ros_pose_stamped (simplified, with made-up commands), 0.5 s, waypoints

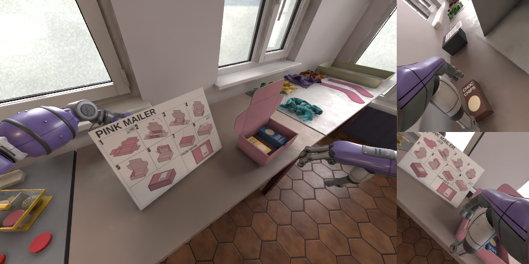R 393 -292 982, 16 20 -97, 60 76 26, 60, tips 15 9 125, 24 85 125, 6 85 125, -10 40 66. L 601 365 871, 18 9 -98, -73 69 -7, 96, tips 15 12 123, 24 -104 125, 6 -106 125, -10 -40 66. Base. Head 6 43. Camera 173 8 1306, 73 7 -68, 10 -100 0
right_pose: {position: {x: 0.3930, y: -0.2923, z: 0.9819}, orientation: {x: 0.324, y: 0.937, z: 0.123, w: 0.044}}
right_gripper: {position: 0.0603}
right_thumb: {thumb_x: 0.0154, thumb_y: 0.0094, thumb_z: 0.1245}
right_index: {index_x: 0.0241, index_y: 0.0846, index_z: 0.1255}
right_middle: {middle_x: 0.0062, middle_y: 0.0848, middle_z: 0.1253}
right_ring: {ring_x: -0.0098, ring_y: 0.0402, ring_z: 0.0659}
left_pose: {position: {x: 0.6012, y: 0.3645, z: 0.8715}, orientation: {x: -0.397, y: 0.912, z: 0.008, w: 0.102}}
left_gripper: {position: 0.0960}
left_thumb: {thumb_x: 0.0154, thumb_y: 0.0119, thumb_z: 0.1231}
left_index: {index_x: 0.0239, index_y: -0.1041, index_z: 0.1249}
left_middle: {middle_x: 0.0063, middle_y: -0.1058, middle_z: 0.1254}
left_ring: {ring_x: -0.0100, ring_y: -0.0404, ring_z: 0.0659}
base: {forward: 0.0000, left: 0.0000, turn_left: 0.000}
head: {pan: 0.099, tilt: 0.749}

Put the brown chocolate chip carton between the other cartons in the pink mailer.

right_pose: {position: {x: 0.3929, y: -0.2923, z: 0.9818}, orientation: {x: 0.324, y: 0.937, z: 0.123, w: 0.044}}
right_gripper: {position: 0.0606}
right_thumb: {thumb_x: 0.0154, thumb_y: 0.0092, thumb_z: 0.1245}
right_index: {index_x: 0.0241, index_y: 0.0847, index_z: 0.1255}
right_middle: {middle_x: 0.0062, middle_y: 0.0849, middle_z: 0.1253}
left_pose: {position: {x: 0.6151, y: 0.3588, z: 0.8424}, orientation: {x: -0.397, y: 0.912, z: 0.008, w: 0.102}}
left_thumb: {thumb_x: 0.0155, thumb_y: 0.0120, thumb_z: 0.1234}
left_index: {index_x: 0.0240, index_y: -0.1047, index_z: 0.1246}
left_middle: {middle_x: 0.0063, middle_y: -0.1059, middle_z: 0.1254}
left_ring: {ring_x: -0.0100, ring_y: -0.0409, ring_z: 0.0656}
base: {forward: 0.0001, left: -0.0001, turn_left: 0.000}
head: {pan: 0.098, tilt: 0.749}
